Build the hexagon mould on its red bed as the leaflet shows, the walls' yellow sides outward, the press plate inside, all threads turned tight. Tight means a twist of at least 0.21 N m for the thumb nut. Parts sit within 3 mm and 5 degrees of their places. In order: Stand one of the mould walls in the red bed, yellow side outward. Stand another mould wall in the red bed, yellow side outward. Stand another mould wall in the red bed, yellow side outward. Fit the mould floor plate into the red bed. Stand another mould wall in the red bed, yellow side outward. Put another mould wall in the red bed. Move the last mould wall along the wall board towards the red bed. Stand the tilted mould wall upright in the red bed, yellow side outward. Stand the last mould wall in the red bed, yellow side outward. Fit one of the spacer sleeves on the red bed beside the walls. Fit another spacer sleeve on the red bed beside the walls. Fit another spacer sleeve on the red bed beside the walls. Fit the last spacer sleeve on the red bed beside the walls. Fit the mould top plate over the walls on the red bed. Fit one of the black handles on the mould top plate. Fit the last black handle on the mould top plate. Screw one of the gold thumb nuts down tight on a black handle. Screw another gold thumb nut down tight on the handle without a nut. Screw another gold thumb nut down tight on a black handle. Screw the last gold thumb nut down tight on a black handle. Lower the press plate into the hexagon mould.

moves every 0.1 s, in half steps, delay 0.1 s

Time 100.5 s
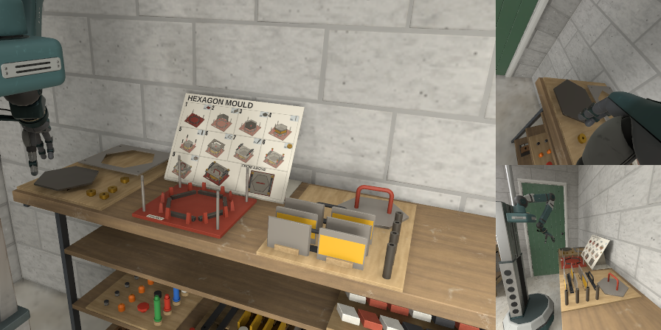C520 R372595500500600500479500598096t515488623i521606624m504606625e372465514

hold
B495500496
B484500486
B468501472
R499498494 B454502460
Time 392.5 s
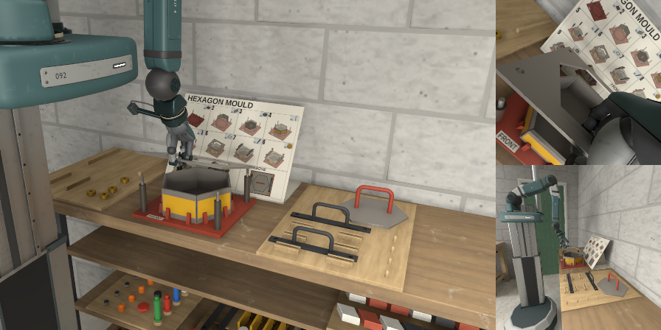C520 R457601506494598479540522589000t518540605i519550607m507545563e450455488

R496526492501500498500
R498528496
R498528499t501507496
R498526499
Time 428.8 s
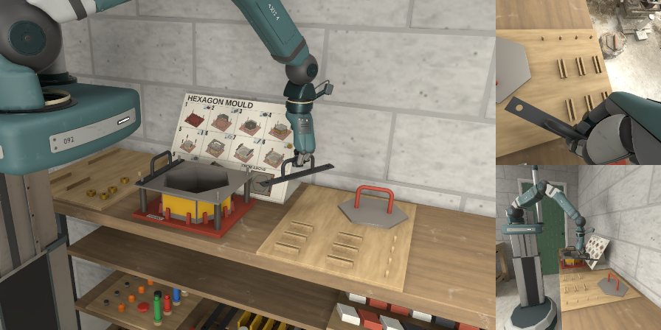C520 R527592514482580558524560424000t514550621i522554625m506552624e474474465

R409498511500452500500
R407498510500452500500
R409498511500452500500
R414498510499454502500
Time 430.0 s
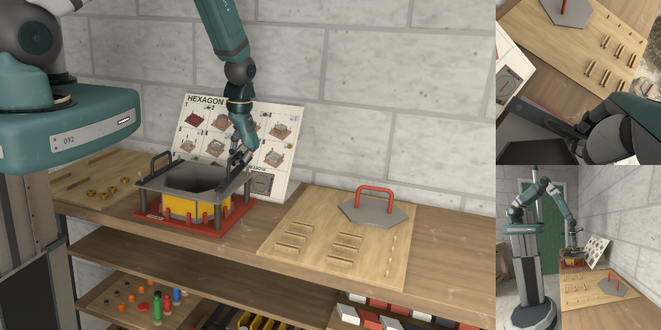C520 R490595518450580534566560455000t514550621i522554625m506552624e460464471

hold
hold
R498496493500506500500
R496494489500512500500
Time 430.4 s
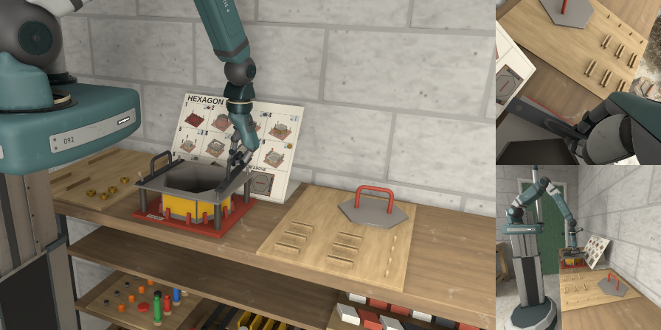C520 R490595517451580535566560454000t514550621i522554625m506552624e460464471

R497494490500510500500
hold
hold
hold
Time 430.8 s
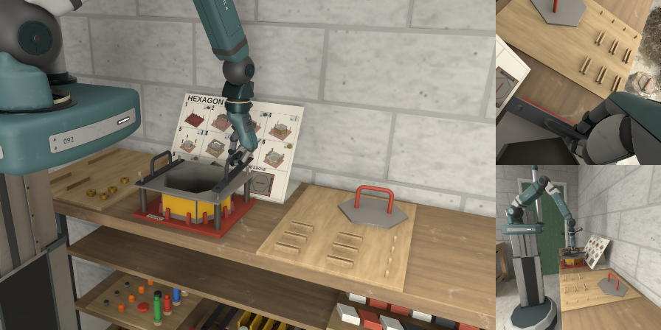C520 R489594516452580537563560451000t514550621i522554625m506552624e459463470

R498500499
R498502499m499489494
R498504499
hold
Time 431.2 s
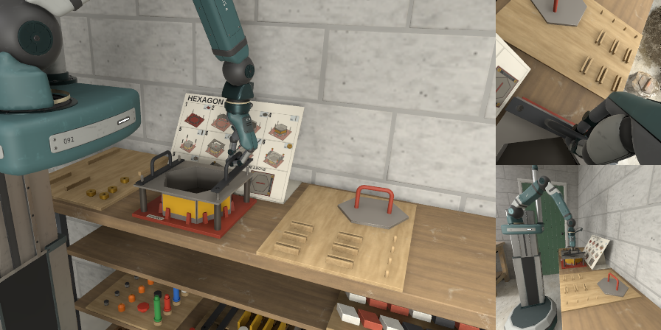C520 R489595516452580537563560451000t513550621i521554625m502551623e459463470

R500504500m503492496
R500506500
R500510500t507528483
R500514500m500491495
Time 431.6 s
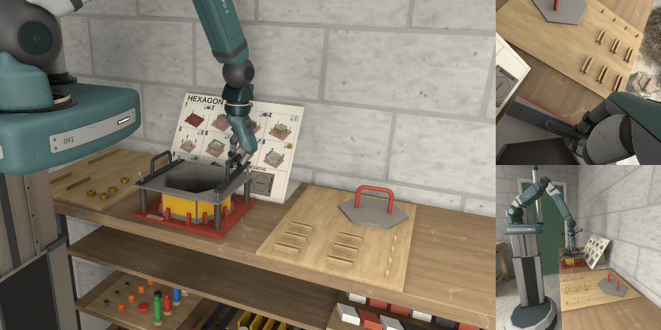C520 R489596516452580537563560451000t514551621i521554625m505551624e460464471

R500518500
R498522499
R500524497
R500522497i498477488
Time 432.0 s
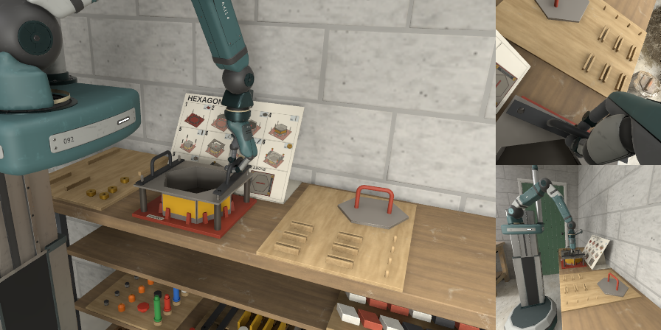C520 R489601516452580537563560452000t513552620i521553625m502550623e461467473

R500516500
hold
hold
hold
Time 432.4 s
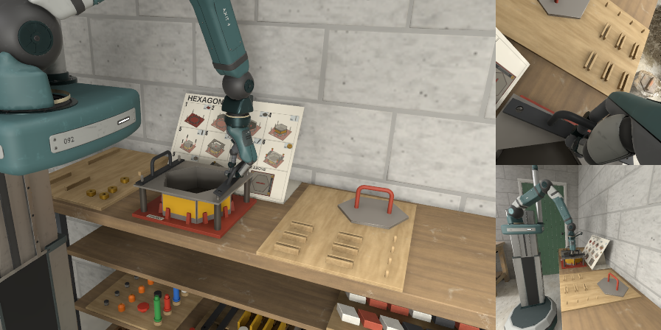C520 R489603516452580537563560451000t513552620i521552624m502550623e462469473

hold
R500486500
R500474500t506521488i498481491m503494497
R501464498t504514492i499487494m502496498
R500464497t503507496i500492497m501498500
